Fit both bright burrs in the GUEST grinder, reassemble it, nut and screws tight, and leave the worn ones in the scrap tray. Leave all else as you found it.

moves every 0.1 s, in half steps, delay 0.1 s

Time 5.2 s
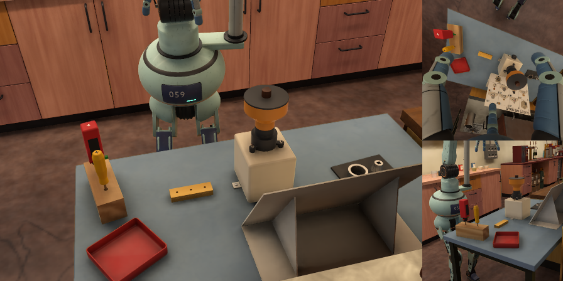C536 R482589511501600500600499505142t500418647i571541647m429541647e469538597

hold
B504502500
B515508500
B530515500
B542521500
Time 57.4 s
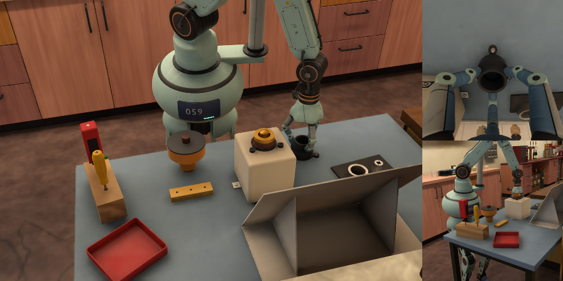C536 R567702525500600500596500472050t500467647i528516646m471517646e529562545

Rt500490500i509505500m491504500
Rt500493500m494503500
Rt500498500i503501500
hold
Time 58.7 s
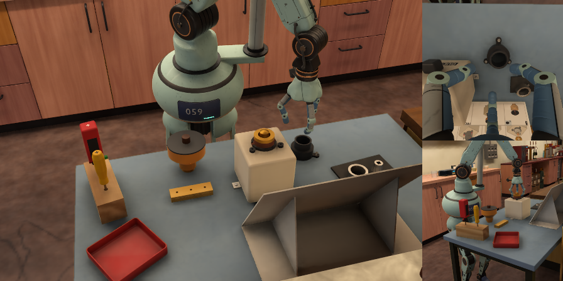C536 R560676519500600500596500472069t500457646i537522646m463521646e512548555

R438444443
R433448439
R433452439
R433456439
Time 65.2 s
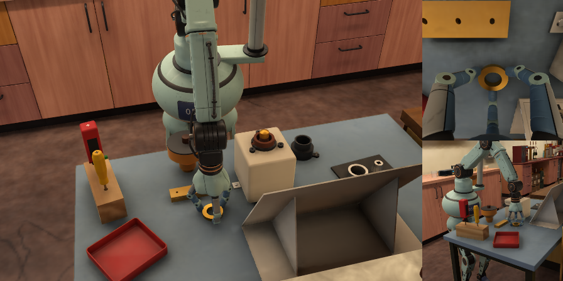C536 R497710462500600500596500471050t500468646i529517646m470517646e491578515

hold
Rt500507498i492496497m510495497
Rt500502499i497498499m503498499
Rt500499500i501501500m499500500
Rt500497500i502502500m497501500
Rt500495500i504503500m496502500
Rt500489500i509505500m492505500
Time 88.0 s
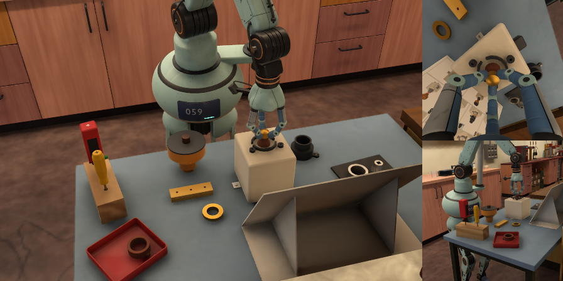C536 R533669493500600500567500574018t500483646i516508646m485508646e501547549

R500498500500394500500
R500496500500396500500i481490489m517492490
R500498500500406500500
R500498500500422500500
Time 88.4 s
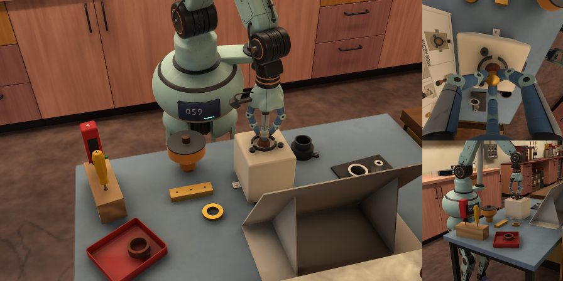C536 R533669493500600500495500600018t500483646i516508646m486509646e500547549

R502498501500454500500
Rt500512494i484491491m515493492
Rt500510495i486492492m513494493
R500498500500500500500t500512494i484491491m515493492
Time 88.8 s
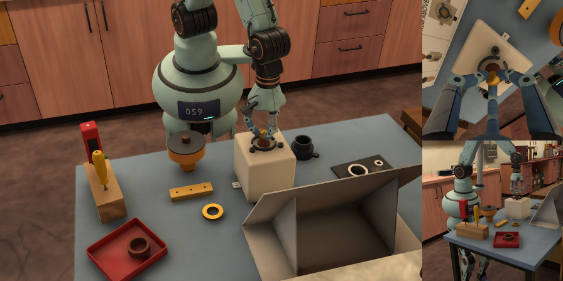C536 R533669493500600500467500594019t500483646i516509647m485509646e500547549

Rt500510496i487492493m512494494
Rt500508496i489494494m510495495
R500498500500502500500t500503499i496498499m504498499
R500498500500508500500t500499500i501500500m499501500
R500498500500534500500t500497500i503501500m498502500
R500498500500562500500t500495500i504502500m496502500
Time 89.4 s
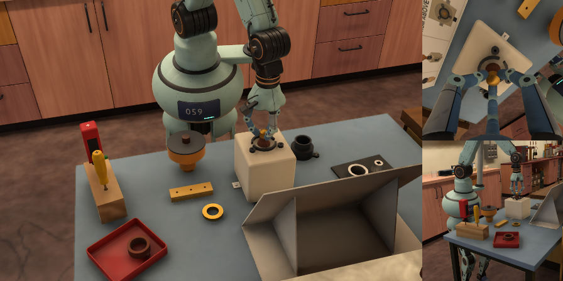C536 R533669493500600500473500596022t500482647i517509647m484510647e500547549

R500500500500586500500t500494499i504504499m495502499
R500500500500602500500t500496500m495502500
R499500502500606500500i501502500m497501500
R500500500500608500500
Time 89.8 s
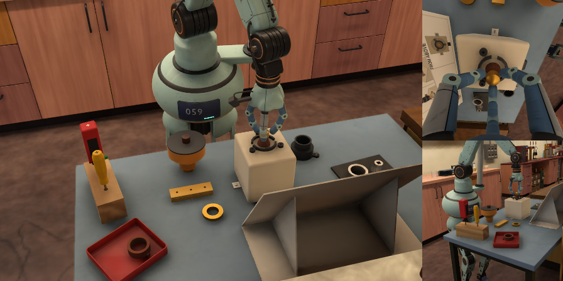C536 R533668493500600500538500592032t500476646i521512646m479512646e500547550

R500500500500608500500
R500500500500606500500
R500500500500608500500
R500500500500608500500
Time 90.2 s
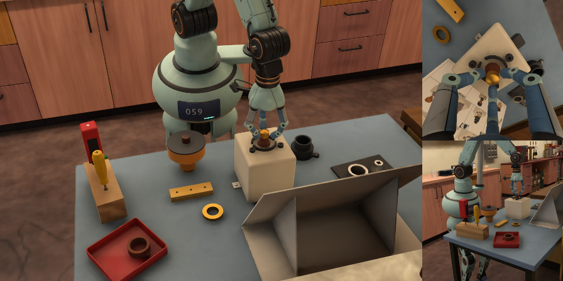C536 R533668493500600500594500535033t500476646i521513647m479512646e500547550

R500500500500606500500
R500500500500608500500
R500500500500608500500
R500500500500608500500
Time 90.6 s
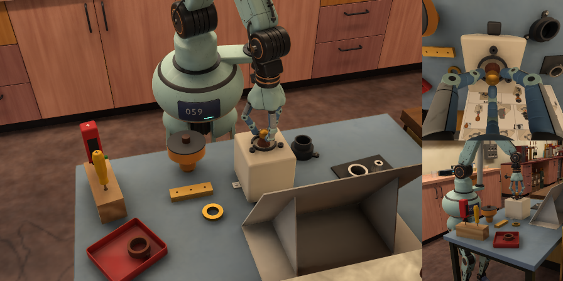C536 R533668493500600500590500457033t500476646i521513647m479512646e500547550

R500500500500608500500
R500500500500608500500
R500500500500608500500
R500500500500610500500
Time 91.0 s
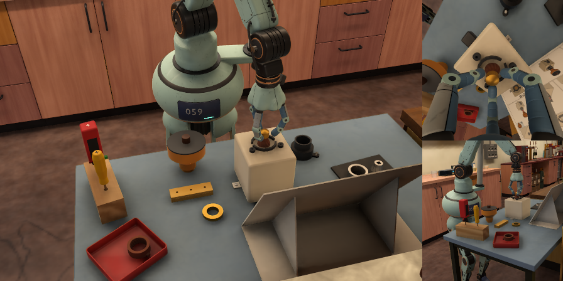C536 R533668493500600500530500405033t500476646i521513647m479512646e500547550

R500500500500608500500
R500500500498606499500
R500500500498606499500
R500500500500608500500
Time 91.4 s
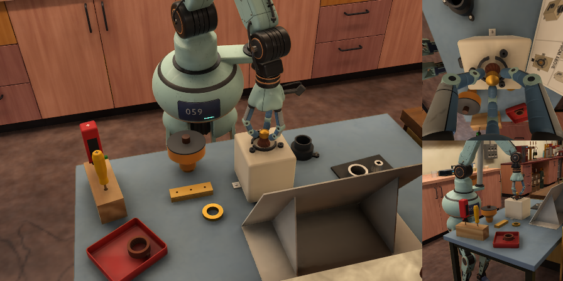C536 R533668493500600500451500413033t500476646i521513647m479512646e500547550

R500500500500610500500
R500500500500608500500
R500498500500606500500
R500498500500608500500
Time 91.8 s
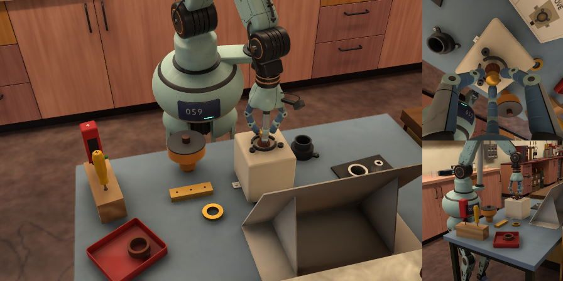C536 R533668493500600500403500476033t500476646i521513647m479512646e500547550

R500500500500608500500
R500500500500604500500
R500500500500592500500
R500500500500576500500
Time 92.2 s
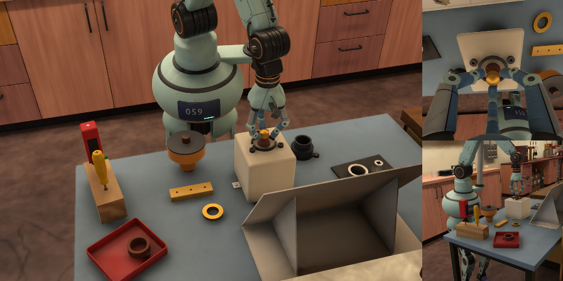C536 R533668493500600500415500553033t500476646i521513647m479512646e500547550

R500500500499544502500
R500500500499516502500
hold
hold
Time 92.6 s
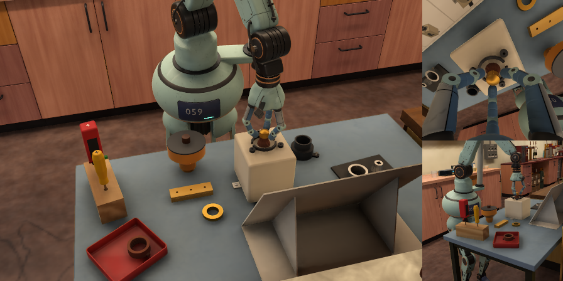C536 R533668493500600500433500574033t500476646i521513647m479512646e500547550

hold
hold
R500502500
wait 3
R500500500500498500500t500505500i495497500m504498500
hold
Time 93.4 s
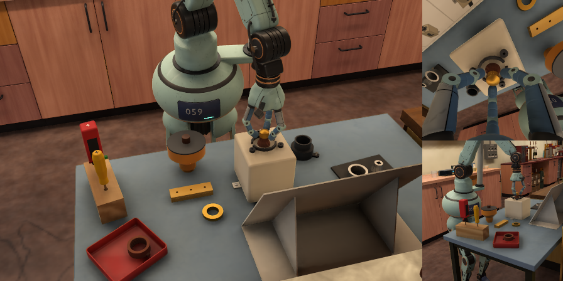C536 R533669493500600500433500574033t500476646i521512647m479512646e500547550

R500500500500498500500t500505500m504498500
R500500500500496500500t500505500i495497500m504498500
Rt500505500i497498500m504498500
R500500500500492500500t500500499i499499499m504497500
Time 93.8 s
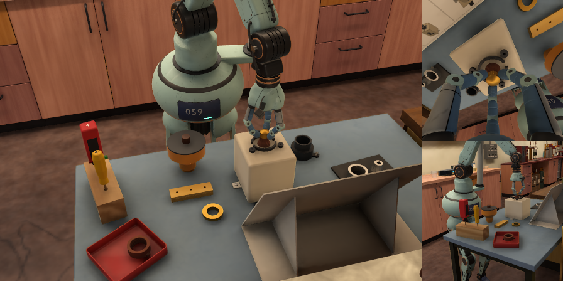C536 R533669493500600500431500572022t500482647i517510647m483510647e500547550

R500500500500466500500t500503498i494496497m504497498
R500502500500438500500t500508496i488493493m510494494
R500500500500414500500t500510496i487492493m512495493
R500500500500400500500i488492494
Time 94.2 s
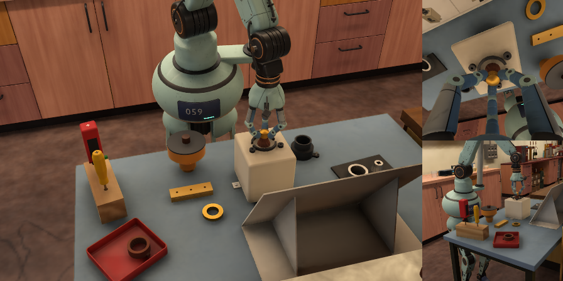C536 R533669493500600500411500546020t500482646i515510646m484508646e500547550

R502498501500394500500t500510496i487491493m513495494
R500498500502394501500t500511495i486490492m515494493
R500498500502392501500t500512494i484488490m516492491
R500498500500392500500
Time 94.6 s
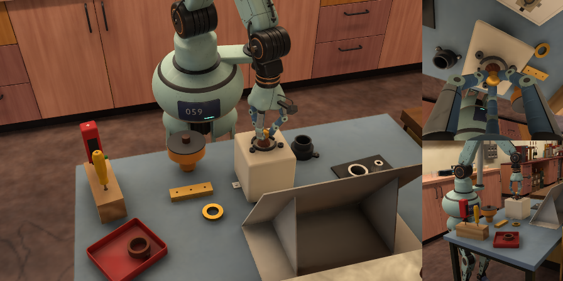C536 R533669493500600500405500468019t500483646i515510646m484509646e501547550

R500498500501394498500i485488491
R500498500500394500500
R500498500500392500500
R500498500500392500500
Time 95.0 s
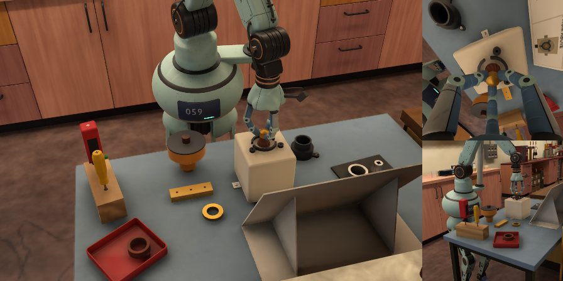C536 R533669494500600500458500409019t500483646i515509646m484508646e500547550

R500498500502392501500
R500498500502392501500
R501498498500392500500
R501498498500392500500m517493491
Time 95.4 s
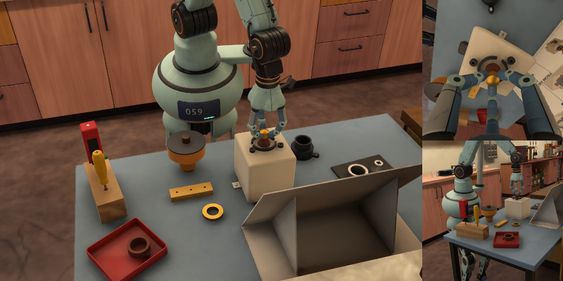C536 R533669494500600500537500407019t500483646i515509646m484508646e500547550

R500498500500392500500
R500498500500392500500
R500498500500392500500
R502498501500394500500
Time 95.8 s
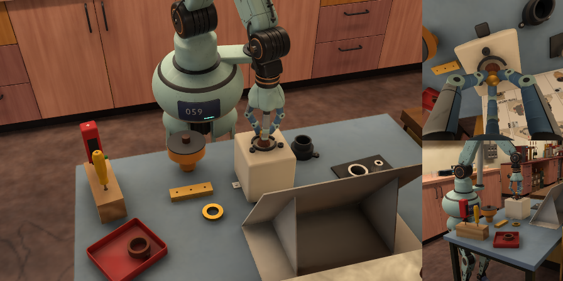C536 R533669493500600500593500464019t500483646i515509646m485508646e500547550

R502498501500394500500
R502498501500392500500
R502498501500394500500m516494492
R500498500500394500500
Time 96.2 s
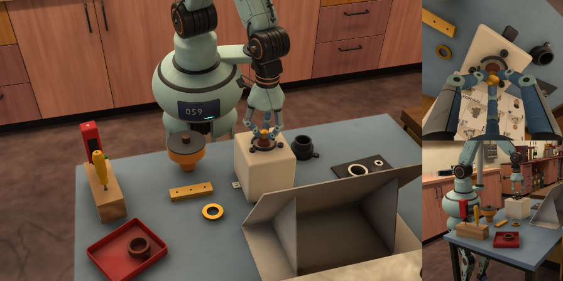C536 R533669494500600500590500543019t500483646i515508646m485508646e500547550

R500498500500392500500
R502498501500392500500
R502498501500392500500
R502498501500396500500
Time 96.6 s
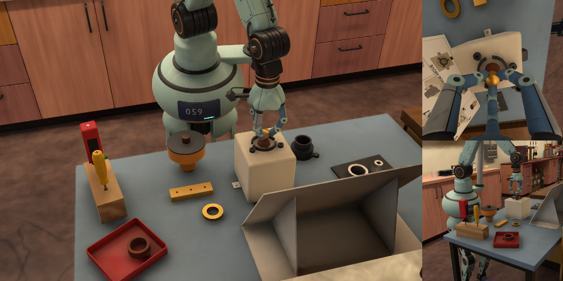C536 R533669493500600500531500595019t500483646i515508646m485508646e500547550

R500498500500408500500
R500498500500424500500
R500498500500454500500
hold
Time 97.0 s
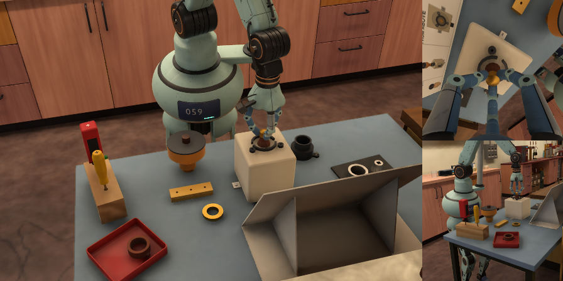C536 R533669493500600500469500595019t500483646i516508647m485509646e500547550

hold
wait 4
R500496500
hold
hold
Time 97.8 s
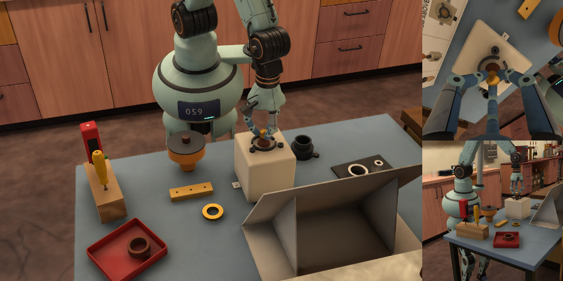C536 R533669493500600500467500594019t500483646i516508647m485509646e500547550

Rt500510496i488492493m511494494
R500498500500506500500t500503499i496497498m504498498
R500498500500534500500t500499500i501500500m499501500
R500498500500564500500t500497500i503501500m497502500
R500498500500586500500t500495500i504503500m496502500
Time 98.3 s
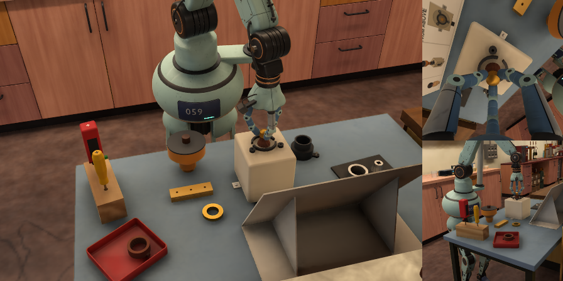C536 R533668493500600500491500600023t500481646i518509647m484510646e500547550

R500498500500602500500
R502500501500606500500i503503500
R500500500500608500500t500498500m498501500
R500500500500608500500i501501500
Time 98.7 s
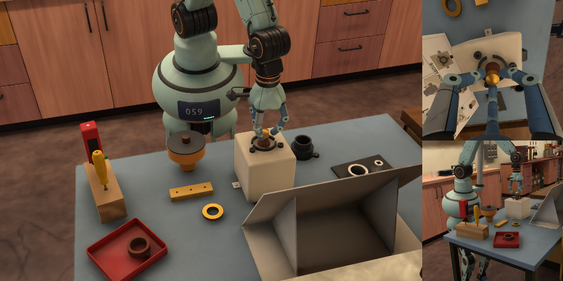C536 R533668493500600500564500577031t500477646i521512647m480512646e500547550

R500500500500608500500
R500500500500606500500
R500500500500608500500
R500500500500608500500
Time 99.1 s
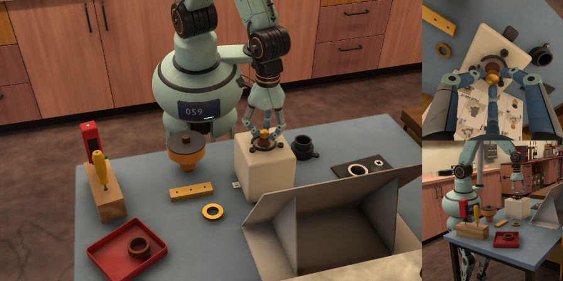C536 R533668493500600500600500506033t500476646i522512647m480512646e500547550

R500500500500608500500
R500500500500608500500
R500500500500608500500
R500500500500606500500
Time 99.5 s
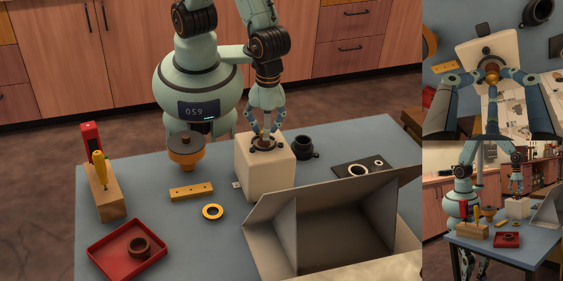C536 R533668493500600500573500431033t500476646i522512647m479512646e500547550

R500500500500608500500
R500500500500608500500
R500500500500606500500
R500500500500608500500
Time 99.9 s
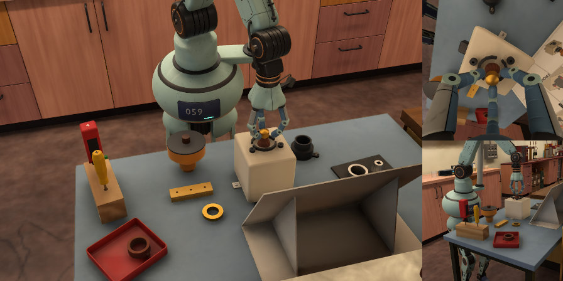C536 R533668493500600500500500400033t500476646i522512647m479512646e500547550

R500500500498608499500
R500500500498608499500
R499500502500608500500
R500500500500608500500
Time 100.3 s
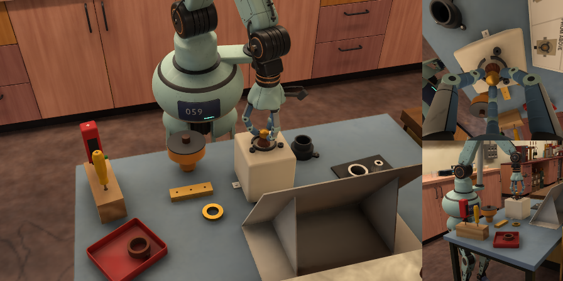C536 R533668494500600500427500431033t500476646i522512647m479512646e500547550

R500500500500608500500
R500500500500608500500
R500500500500606500500
R500500500500608500500
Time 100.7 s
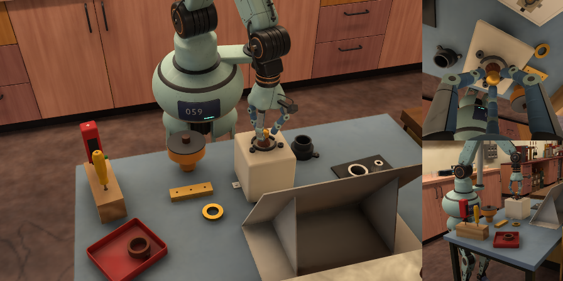C536 R533668494500600500400500506033t500476646i522512647m479512646e500547550

R500500500500606500500
R500500500500594500500
R500500500499576502500
R500500500499544502500
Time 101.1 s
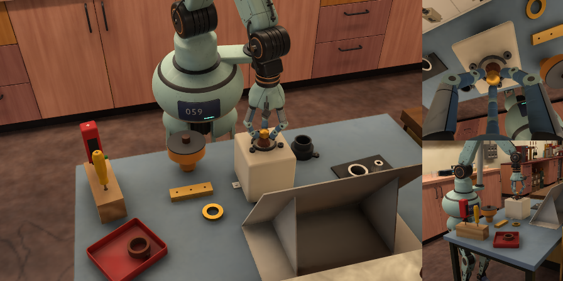C536 R533668493500600500428500570033t500476646i522512647m479512646e500547550

R500500500500514500500
hold
hold
hold
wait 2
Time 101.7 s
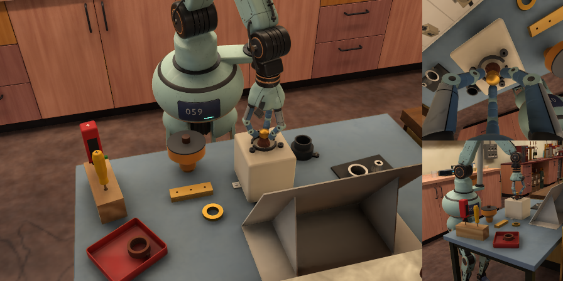C536 R533668493500600500433500574033t500476646i522512647m479512646e500547550

R500502500
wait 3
Rt500505500i495497499m503498500
R500500500500498500500
R500500500500496500500
